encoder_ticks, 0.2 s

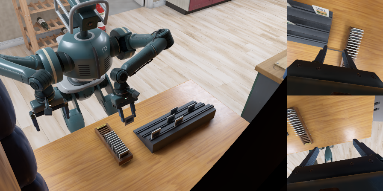R joints -19 127 33 105 -54 89 -148, 394 -326 1005, 0 0 -100, 0 -100 0, 110. L joints 117 12 -106 101 -85 75 -93, 458 -10 907, 34 1 -94, 1 -100 0, 49. Torso joints 253. Base. Camera 1162 -457 1772, -60 45 -66, 58 82 3
1827,3491,2428,3244,1429,3063,363,110,3385,2189,839,3195,1075,2897,991,49,253,0,0,2048

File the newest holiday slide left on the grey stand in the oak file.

1828,3491,2429,3244,1429,3064,363,110,3375,2083,860,3154,1080,2905,1057,44,252,0,0,2048
